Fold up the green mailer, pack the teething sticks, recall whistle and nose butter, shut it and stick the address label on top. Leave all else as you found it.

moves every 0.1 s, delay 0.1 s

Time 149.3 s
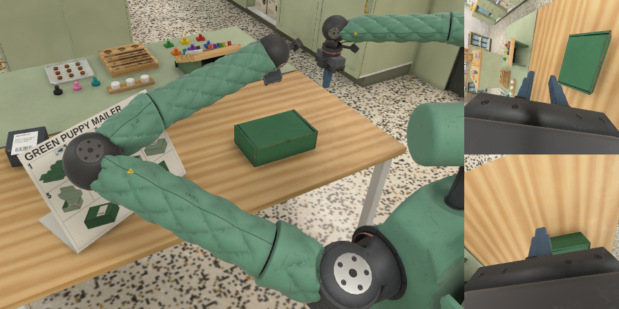C538 R584690592499600499544500410000e702620546 L523647538500563578529574440030e432634413

B494556500
B494559500
B494557500
B495552500
B496544500
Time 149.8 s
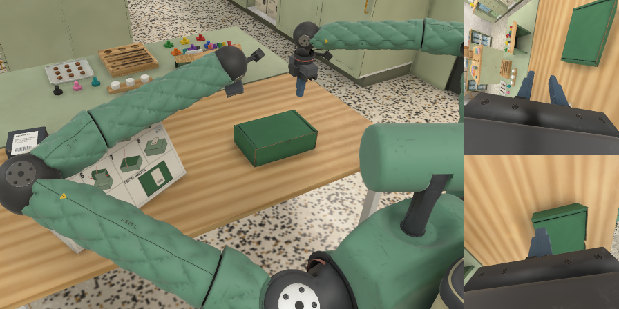C538 R558690575500600500544500410000e678620531 L497647522500563578529574440030e408634398

B496534500
B498519500
hold
hold
hold
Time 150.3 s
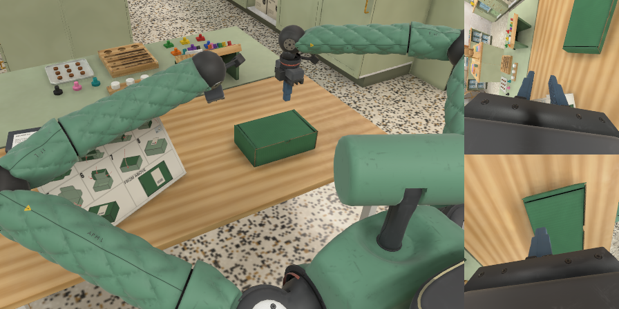C538 R548690569500600500544500410000e666621523 L488647516500563578529574440030e396633391

hold
hold
hold
hold
hold
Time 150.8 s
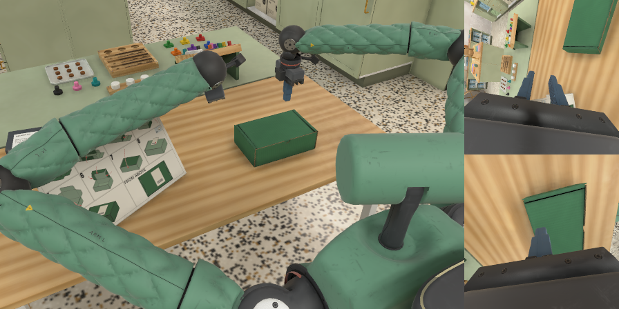C538 R548690569500600500544500410000e666620523 L487647516500563578529574440030e395634390

hold
hold
L478498497501501500500
L456498496502501501500
L442498495503501501500e483524463
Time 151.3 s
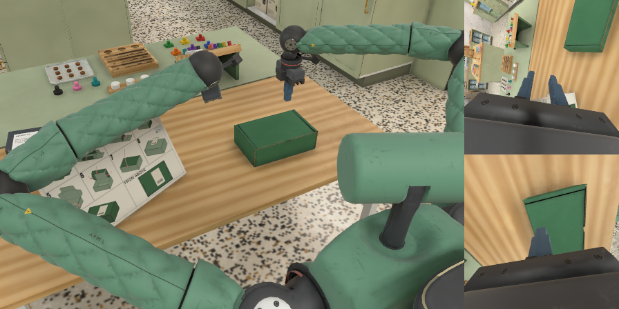C538 R549690570500600500544500410000e666620523 L482647516500562578528575440030e394635388

L445497495503502501500e486521465
L447497495503502501500e488522467
L448497496503501501500e490521470
L447497496503501501500e492519471
L448497496503501501500e494517474
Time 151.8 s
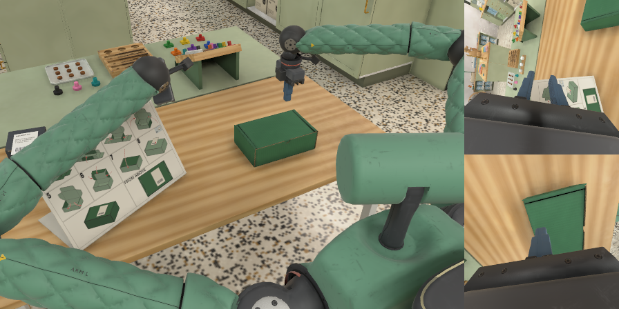C538 R548690569500600500544500410000e666620523 L453646514502558581526578443030e387646368

L447497496503501502500e495517477
L448497496503502502500e496516479
L448497496503502501500e497514481
L447497496503501501500e497514482
L448497497503501501500e498512487
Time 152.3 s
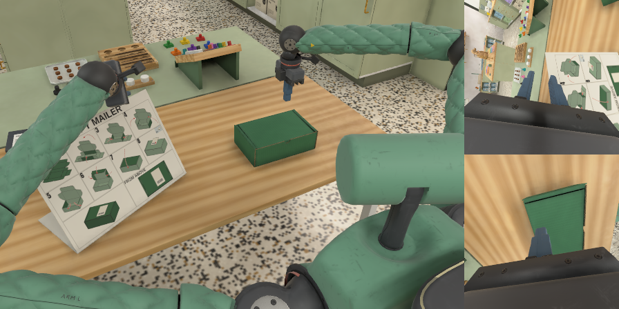C538 R548690569500600500544500410000e666621523 L424645512503554584522582447030e384654353

L447497497503501501500e499510490
L449497496503501501500
L448496496503501502500
L449497496503501502500
L448497496503502501500
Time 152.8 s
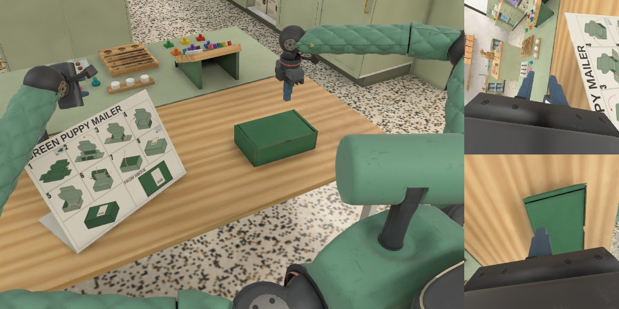C538 R548690569500600500544500410000e666621523 L395645510504550587519585450030e384660344

L448496496503502501500e499506502
L448497497503501501500e499504504
L448498496503501502500e499504506
L449501496503501502500e499505508
L451508497503501501500e499507508
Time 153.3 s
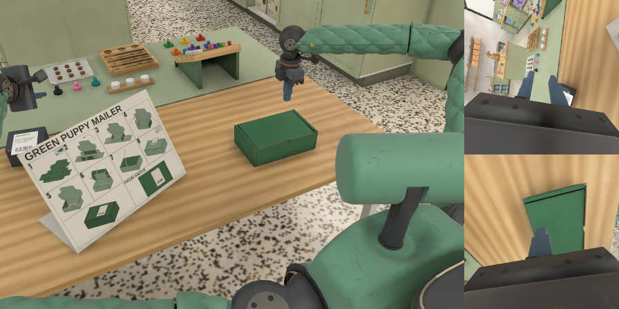C538 R548690569500600500544500410000e666620523 L367645508506545589515588454030e384663342

L454516497503500501500
L459528497502500501500
L466537498502500501500
L475543499
L480547499501500501500e499515504
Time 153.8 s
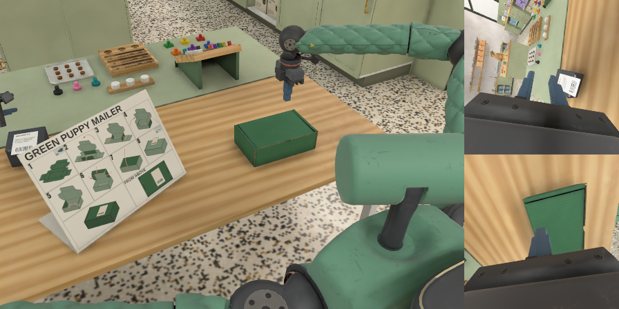C538 R548690569500600500544500410000e666621523 L344659507507542591514590458030e383669343

L483549499501500501500e499514504
L484547499e499517505
L484548499501499500500e499518507
L485545499502499500500e499517509
L491528500e499513510
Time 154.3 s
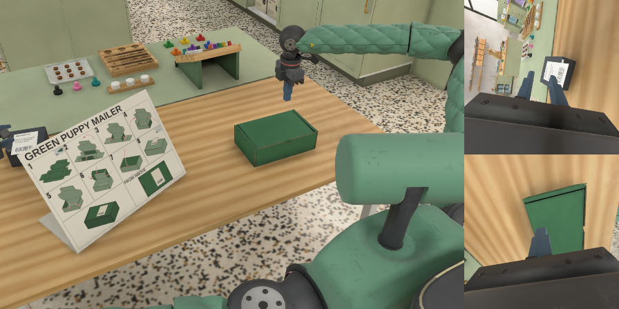C538 R548690569500600500544500410000e666620523 L334685507506540591514590459030e383677341

L498509500e499505509
hold
hold
hold
hold
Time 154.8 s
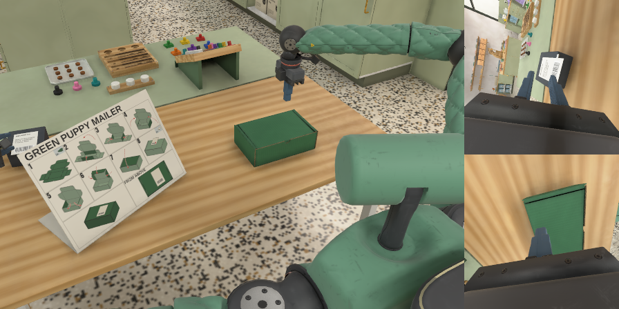C538 R548690569500600500544500410000e666621523 L333690507506539592513591460030e383679341

L500499500
L500498501
hold
hold
hold
L506515504
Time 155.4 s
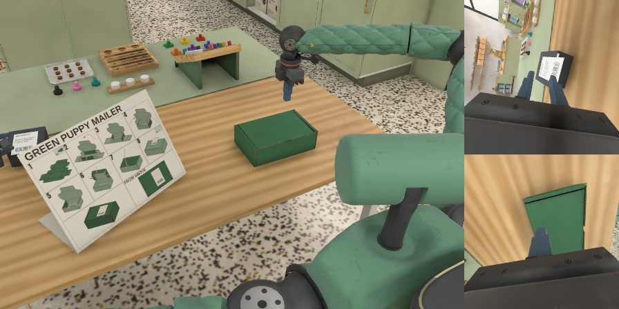C538 R548690569500600500544500410000e666621523 L332691507506539592513591460030e383679342

L509531510500501500500
L509537516
L506532519
L502519520499500501500e500508527
L498506519499500501495e500503529
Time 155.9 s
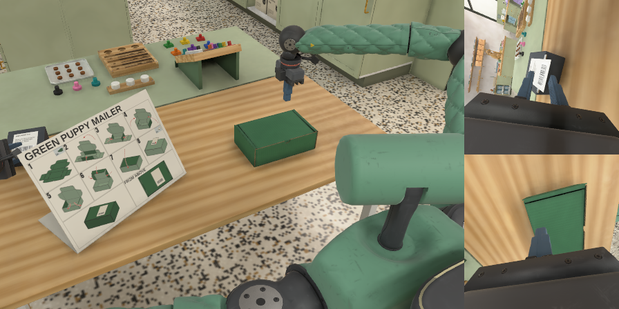C538 R548690570500600500544500410000e666621523 L335705514507539592513591460030e383685347

L497496512
L500496504500500500495
hold
hold
L501497500500500500495
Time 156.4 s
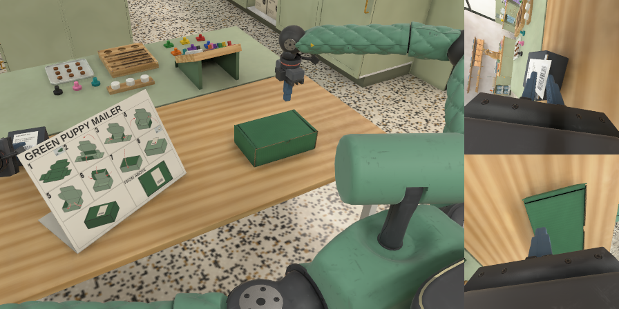C538 R548690569500600500544500410000e666621523 L334707519507540591513590459020e383685352

hold
L502497500500500500495
hold
L501497499500500501497
hold
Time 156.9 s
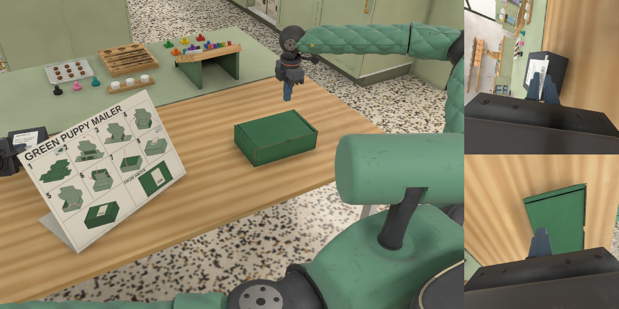C538 R548690569500600500544500410000e666621523 L334707519507540591513590459010e383685353

L501498499500500500497
hold
L502499499500500500500
hold
hold
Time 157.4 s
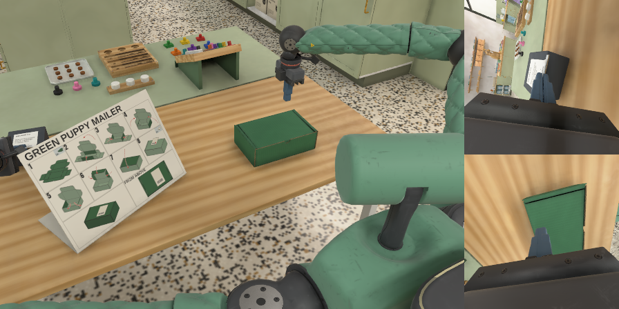C538 R548690569500600500544500410000e666621523 L334706519506540592513591460000e383685353

L502477497504500501500
L503454494507500502500e500495497
L504442490506500502500e500489495
L505446490e500489499
L504467494e500492503
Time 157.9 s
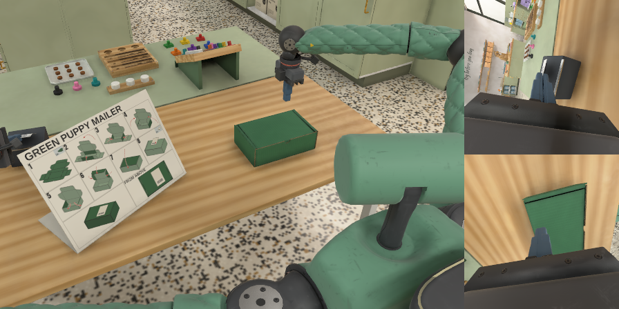C538 R548690569500600500544500410000e666620523 L334692517505533594511594466000e382682349

hold
hold
L501499500
hold
hold
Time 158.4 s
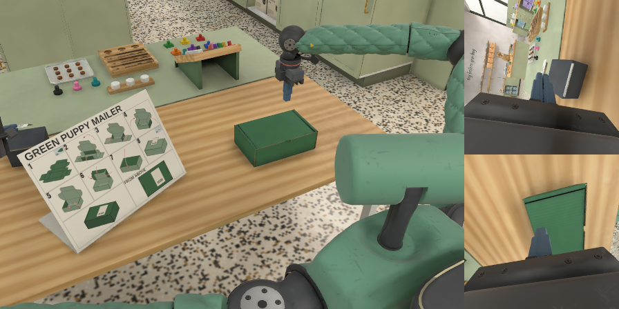C538 R548690570500600500544500410000e666621523 L335684516506533594511594467000e382679348

L502497499
L502496499
L502497499
hold
hold
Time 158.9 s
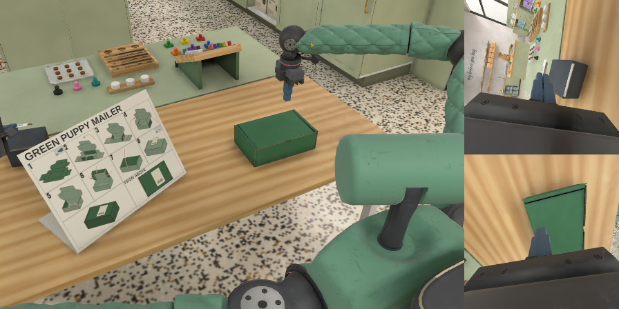C538 R548690569500600500544500410000e666621523 L335683515506533594510594467000e382679348

hold
L506475499501500500500
L511453498502499501500
L514442497e500484506
L515443497e500483509
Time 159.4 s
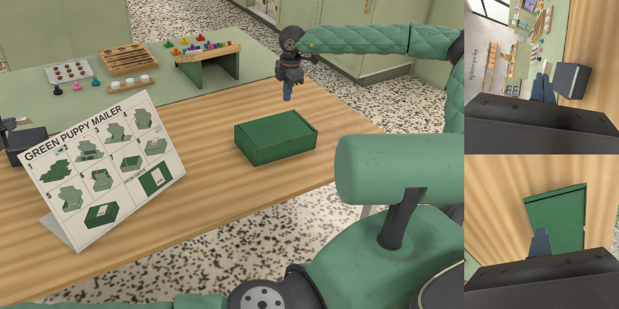C538 R548690569500600500544500410000e666621523 L337675515505531595510594468000e383677347

L518447499501500500500e500484510
L524451501502499500500e500486509
L534456503e501485505
L543466505501499501500
L549477507501499501500
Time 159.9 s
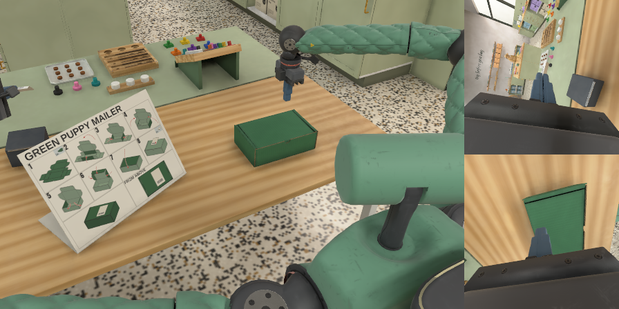C538 R548690569500600500544500410000e666621523 L348649515504529595510595470000e383668347

L553487509
L553494509501499500500e500493507
L555496510e500492509
L555496510e500492512
L556497510500500500500e501491514
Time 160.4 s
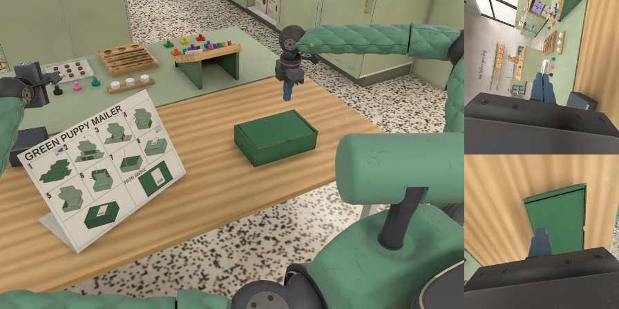C538 R548690569500600500544500410000e666620523 L375642520501528596510595472000e383663346

L556496510501499500500
L555496510
L556496510500499501500
L555497509
L556497510e501494526
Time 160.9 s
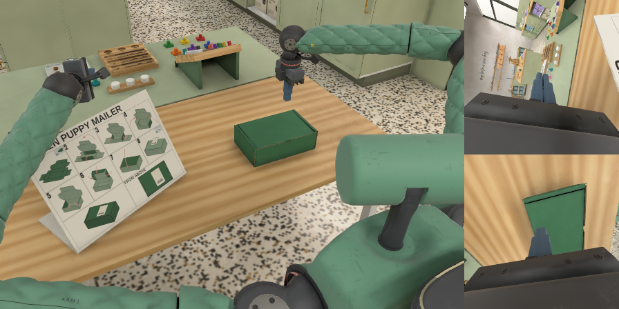C538 R548690569500600500544500410000e666621523 L403641526500527596510596473000e384659352

L555497510501499500500e502492528
L556496510
L554497509
L554498510500499500500
L555500510e506494538
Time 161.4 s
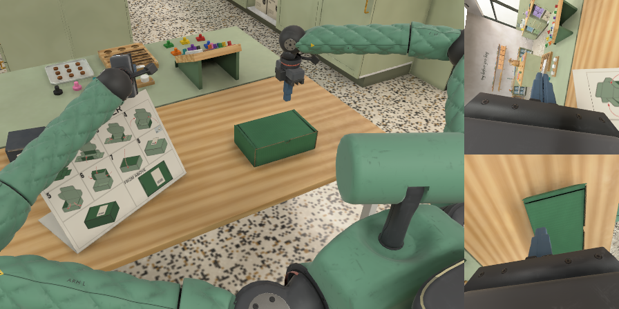C538 R548690569500600500544500410000e666620523 L431641531498527596510596474000e385656365

L555503509e507495538
L554506508501499501500e508498540
L553512508e509500541
L552517507
L549520506500499500500
